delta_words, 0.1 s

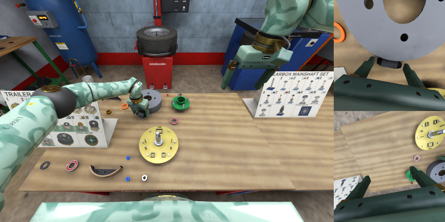R 260 240 319, 0 100 0, -100 0 0, 110. L -163 548 438, -1 100 0, 95 1 -31, 80. Base. Head 0 50. Camera 584, 0 77 64, 100 0 0

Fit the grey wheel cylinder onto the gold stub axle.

R right 0 L down 7 tipaway 0 B500500500
